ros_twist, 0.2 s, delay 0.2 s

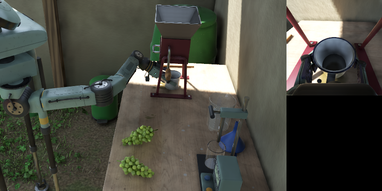R 425 776 45, 57 66 -50, 75 -66 -1, 80. Camera 1423 -375 927, -61 57 -55, 66 75 3

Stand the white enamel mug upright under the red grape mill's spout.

twist: {linear: {x: 0.000, y: 0.000, z: 0.000}, angular: {x: 0.00, y: 0.00, z: 0.00}}
gripper: {position: 0.103}
